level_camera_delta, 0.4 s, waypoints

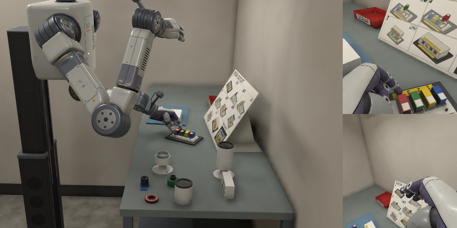R -28 208 1363, -19 63 75, 84 -28 45, 96, tips 15 -12 123, 21 106 124, 4 106 125, -13 107 122, -28 104 102. L 40 663 1609, 56 77 -31, -50 1 -87, 22, tips 15 -22 124, 15 -72 125, 7 -45 64, -10 -42 56, -22 -42 51. Base. Camera 700, 1 34 94, 100 -2 0

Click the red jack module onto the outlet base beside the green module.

R500500500 L500494500500500500505t500504500i500497500m500501509r500502509l501503507 B500500500
